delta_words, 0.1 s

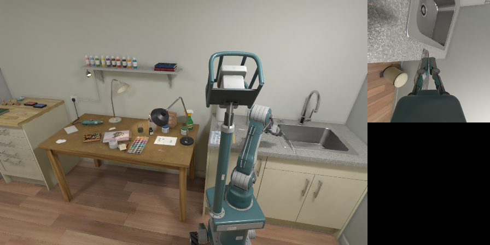R 733 758 1251, 79 53 32, 50 -85 19, 1. Base. Camera 1806, 0 47 88, 100 -1 0

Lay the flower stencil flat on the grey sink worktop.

R left 4 up 1 away 52 tipaway 1 ccw 3 tipright 1 close 1 B500500500
